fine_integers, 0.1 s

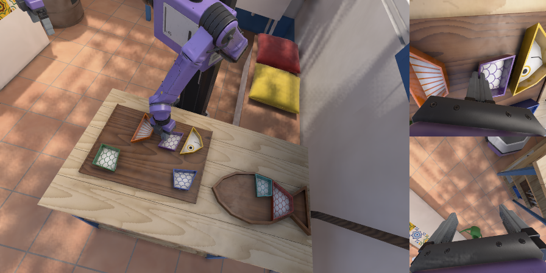R 506 -431 222, 0 0 -100, 0 100 0, 94. L 448 239 35, -3 14 -99, -20 97 14, 3. Base. Camera 808 563 879, -49 -20 -85, -62 76 19
50607,-43054,22198,-18,31416,-32,9400,44813,23947,3495,3173,-31027,-2210,326,0,0,0

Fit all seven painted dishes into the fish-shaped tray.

50603,-43056,22199,-9,31411,-35,9400,44825,23942,4783,3178,-31034,-2220,23,-1,-1,-3
